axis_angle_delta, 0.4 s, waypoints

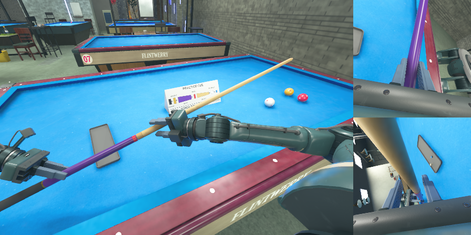R 492 -131 230, 73 60 -32, -20 -27 -94, 42. L 499 172 146, -34 -81 -48, -90 12 43, 23. Base. Head -24 36. Camera 110 -35 555, 74 -33 -59, -41 -91 0

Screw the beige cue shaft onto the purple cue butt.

right position: 0.0 -0.1 -0.1; rotation: 0.00 -0.96 0.28 10.2; gripper: 0.0
left position: 0.0 0.0 0.1; rotation: 0.03 0.97 -0.24 8.8; gripper: 0.0
head: 0.1 0.0
